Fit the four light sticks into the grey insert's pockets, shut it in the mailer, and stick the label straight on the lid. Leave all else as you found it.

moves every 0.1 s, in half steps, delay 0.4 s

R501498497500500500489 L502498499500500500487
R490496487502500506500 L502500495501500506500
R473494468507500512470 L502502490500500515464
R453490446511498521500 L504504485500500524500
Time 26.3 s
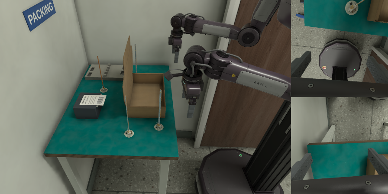C539 R545639516500600500500500400110e623586470 L542630395500600500500500600110e623586355

R435486430517498530460 L503504481501500532460
R430478419519498533465 L503500477502498539461
R436472414517498534468 L502492475500498539474
R448464411514500531500 L505472467500500539500
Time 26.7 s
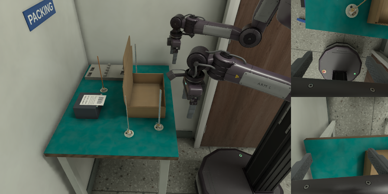C539 R538639510491600505501505400096e625586468 L542631394489599500500500600091e627587350

R462454408512500528500 L509448457500502539500
R476446406505498522500 L514428448501502537500
R488444403497498519500 L518418440501502537500
R493440405494500516500 L519420433500500539500
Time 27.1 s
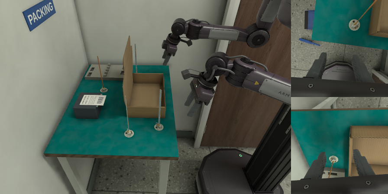C539 R524633491468593517499518402050e632587472 L542628388461592499499500600050e631584328

R499438409493500514500 L518428427499500538500
R501438412493498514500 L515442430498500529500
R507436412494498511500 L514462452498498520500
R510434413494500511500 L509480476498498512500
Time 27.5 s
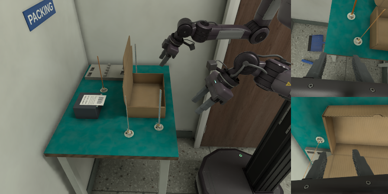C539 R520620470454587518496518402050e632585480 L546611376436576501500499600050e624565299

R510434413493500514500 L506492493
R512434412493500514500 L502498499
R513432409492498512500
R515432409492496512500
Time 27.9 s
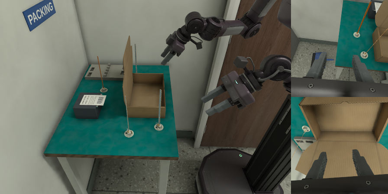C539 R521606450446583514495513401050e622581491 L549602364424565500500500600050e622553289

R517432410495496513500
R520430411495496513500
R522428410493494514500
R523428412494492516500
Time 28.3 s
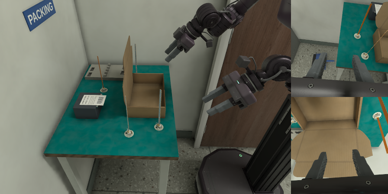C539 R524592431437577509494507400050e603571497 L548602364424565500499500600050e622553289

R523430413494492516500
R521440428495494513500
R516460452495496509500
R509478474
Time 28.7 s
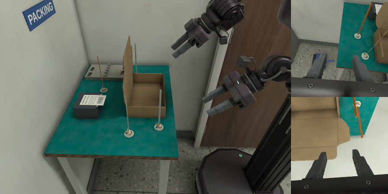C539 R528577411428570504497503400050e584560492 L548602364424565500499500600050e622553289

hold
R503498503
hold
hold
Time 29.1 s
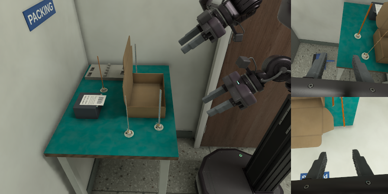C539 R531567399424565500500500400050e576554484 L548602364424565500499500600050e622553289

hold
hold
R503498503 L506498504
L507498506
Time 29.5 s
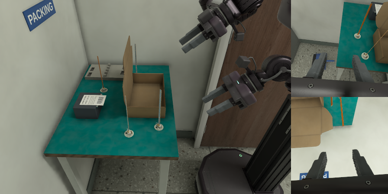C539 R531567399424565500500500400050e576554484 L548602364424565500500500600050e622553289

hold
R503498503 L504498505501500502500
L503498503
hold
B503498506
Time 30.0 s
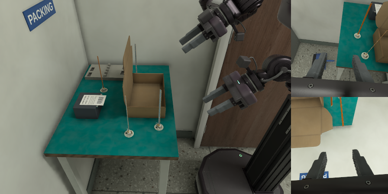C539 R531567399424565500500500400050e576554484 L549602364424565500500500600050e622554289

B510495516
B518491529
B525488541
B531485551
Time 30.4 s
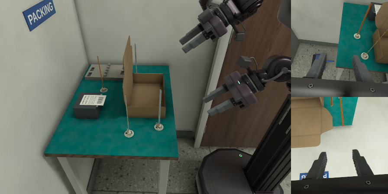C539 R531567398424565499502500400050e575554484 L549602363423564499498500600050e623554289

B536483559
B540481566
R506498501500500502500 B543480572
B545480574
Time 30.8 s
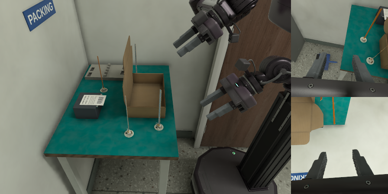C539 R522567389424565490513500401050e556554479 L544602357424564490487500599050e626554291

R502498502 B545480574
B544481572
L502498502 B542482569
B538483562
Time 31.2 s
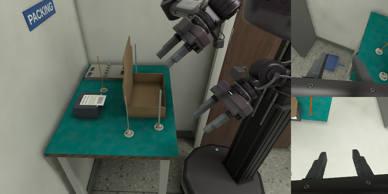C539 R510567369428564474534500406050e523553464 L538602342428564474466500594050e633554296

B533484555
B527487545
B520490534
B513493522
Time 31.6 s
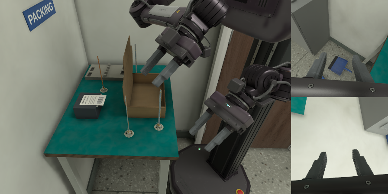C539 R501567347435565460553500415050e495553443 L535602327435564459447500585050e638554302

B506497511
hold
hold
hold
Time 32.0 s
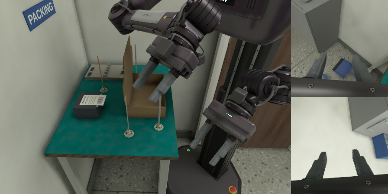C539 R499567335440564452562500422050e482553430 L535602318440564452437500578050e640554306

hold
hold
R496522524496490499497
R498542547492480500500 L501498504
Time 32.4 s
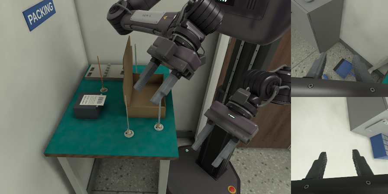C539 R501567335440564452563500422050e482553429 L536602319440564452437500578050e640554306

R498558568487472501500
R500566577485466500500
R503566582484466500490
R507564583484468500487
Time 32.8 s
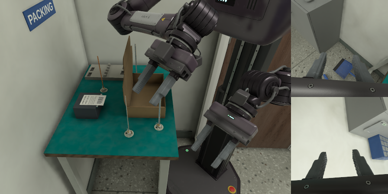C539 R499572339444563446568498427050e480555439 L536602318440564452437500578050e640554306

R517562585487470503500
R524558587491472504500
R526550590495480505500
R529546593498488508500
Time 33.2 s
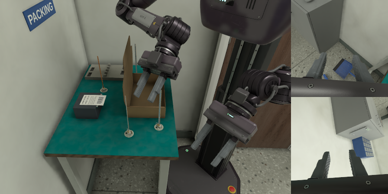C539 R499586356460556427584491447034e486555477 L536602319440564452438500578050e640554306

R533542594497492510500
R535540594497492510500
R537544593499490510500
R539552587499490510500
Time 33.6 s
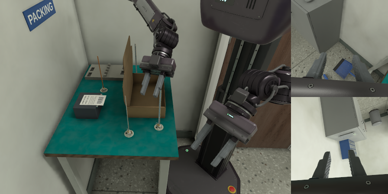C539 R505598377470551420592492461034e491541497 L535602319440564452437500578050e640554306

R535562580500500506500
R532572573501508502500
R532584560502514501500
R527594547502520499500
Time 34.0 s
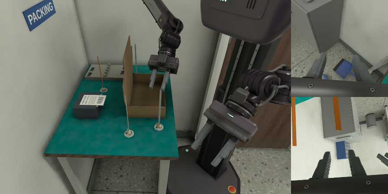C539 R513609397472548417595499468034e495534504 L536602319440564452437500578050e640554306

R524598535505522497500
R517594523505520497500
R505570503502512499500
R493542486
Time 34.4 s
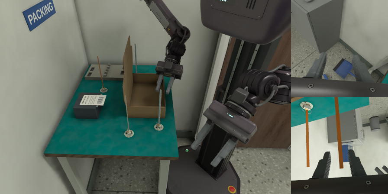C539 R519627411464549421591500459034e502546503 L535602319440564452437500578050e640554306

R493520488
hold
hold
hold
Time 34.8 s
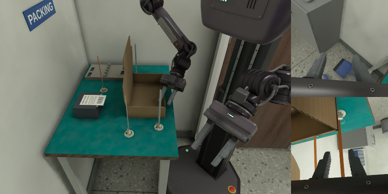C539 R520643412457551425587500450034e509558499 L536602319440564452437500578050e640554306

hold
hold
R502498499
hold
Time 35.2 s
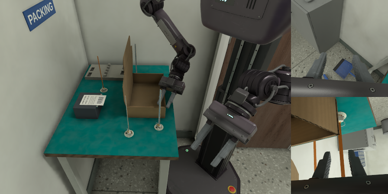C539 R519644412457551425587500450034e509558499 L535602319440564452437500578050e640554306

hold
hold
R496508491500500500497
R489516478500500500494
R482522468e494518478
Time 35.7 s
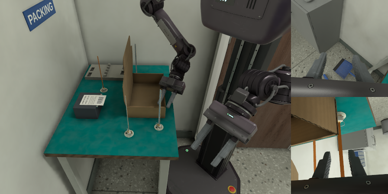C539 R520644411457551426587500450034e509558499 L535602319440564452437500578050e640554306

R481526464500500500492
R483520471
R491514481
R498508493
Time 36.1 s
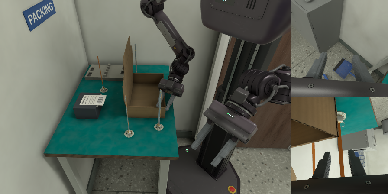C539 R517647407457551425587500450028e508561496 L536602319440564452437500578050e640554306

hold
R502498501
R502498501500500500474
hold
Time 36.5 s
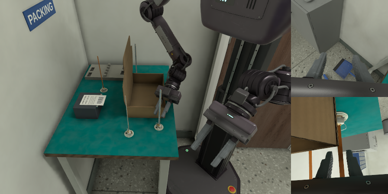C539 R514650402457551425587500450026e508564493 L536602319440564452437500578050e640554306

hold
hold
hold
hold
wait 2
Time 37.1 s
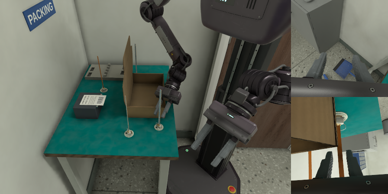C539 R514650402457551426587500450025e508564493 L536602319440564452437500578050e640554306

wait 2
R500474500
R495446495
R482428474
R469424452502498501500
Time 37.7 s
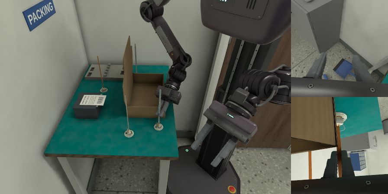C539 R514650402457551426587500450007e508564493 L536602319440564452437500578050e640554306

R467436452512492507500
R473454460523486516500
R475458462528484520500e471486486
R473456462528484520500
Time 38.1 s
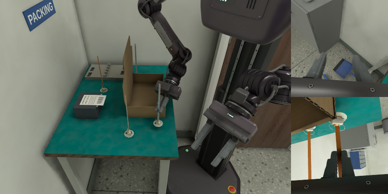C539 R512638398457552426587500450007e503557496 L536602319440564452437500578050e640554306

R470454457528484520500
R467452452528484520500
R463446445528482518500
R459444444528482518500
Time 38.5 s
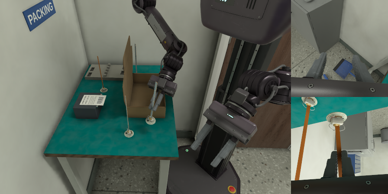C539 R504626387458560432590521463007e497554493 L535602319440564452437500578050e640554306

R458444449528484518500
R457446460528484520500e486504476
R457450474528484520500e509522488
R457458489528484518500
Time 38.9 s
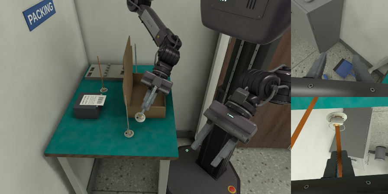C539 R497616377457567439590538479007e491553487 L536602319440564452437500578050e640554306

R455464505528482518500
R450466518528482520500
R446470533528482518500
R441474549527480515500
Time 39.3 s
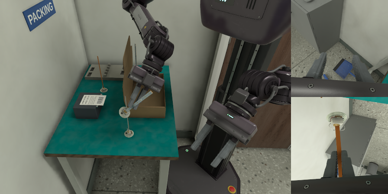C539 R485604368453573450583555503007e492557484 L535602319440564452437500578050e640554306

R440482571521476508500e555536496
R439488587518472503500e519498522
R443496597515474500500e500466554
R448500600513476497500e499448572
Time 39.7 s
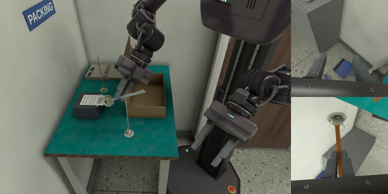C539 R475598373451576458575562524007e506570481 L536602319440564452437500578050e640554306

R455500600511478499500e513446574
R457502600510480501500e526454565
R459506601510482501500e534466551
R461506601508484500500e534468544
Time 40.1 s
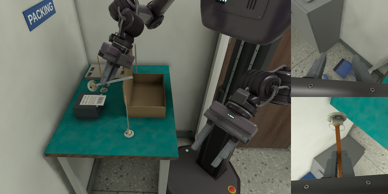C539 R462596392457580459567559545007e509565492 L536602319440564452437500578050e640554306

R462508602508484500500e531468539
R462512602508484500500e521456539
R464514602510484501500e514458533
R464514602510484501500
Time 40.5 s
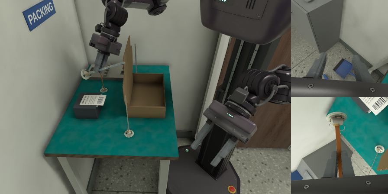C539 R451598418465584459558554561007e517556505 L536602319440564452437500578050e640554306

R467516601510482501500e504470518
R469518601510480501500e494456521
R469520601511480499500e485458517
R469522601513480499500
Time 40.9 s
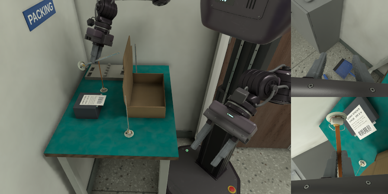C539 R442601440471587460550549571007e521549512 L535602319440564452437500578050e640554306

R471526602514478502500
R473530602514478502500
R473536600517484507500
R476542599520490511500
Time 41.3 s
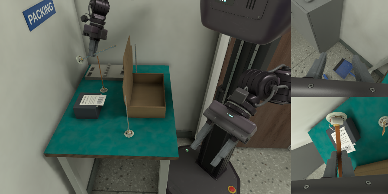C539 R436605460477590463540544581007e519540515 L535602319440564452437500578050e640554306

R481554594523492514500
R489566588526490517500
R497576572530490520500e520516501
R506580553531490523500e531522502
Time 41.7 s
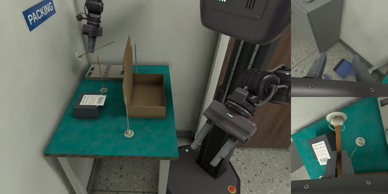C539 R429613483479593470526535590007e515536516 L535602319440564452437500578050e640554306

R510576540531488523500e531520502
R512570532530488520500e525522498
R512570526523492516500
R511572520512496509500
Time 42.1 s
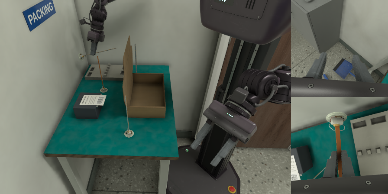C539 R426628501468594487515519597007e519538516 L535602319440564452437500578050e640553306

R508558510
R504536501501500502500
R503516497
R504504499
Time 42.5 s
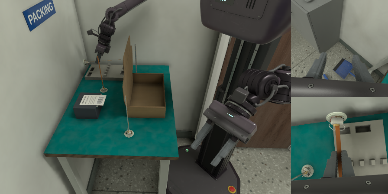C539 R428645508457590502507501600007e522543515 L536602319440564452437500578050e640553306

hold
hold
hold
hold
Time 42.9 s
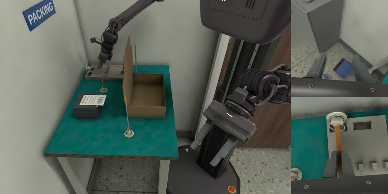C539 R428652509456590503506500600007e521546513 L535602319440564452437500578050e640553306

R502510499
R502522499
R502528501
R500524500
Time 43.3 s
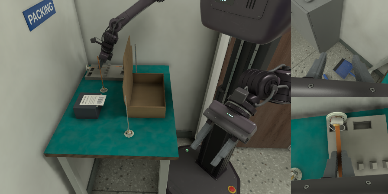C539 R429653509456590503506500600007e521546513 L535602319440564452437500578050e640554306

R496520499
R494516500
R496512501
R500510500
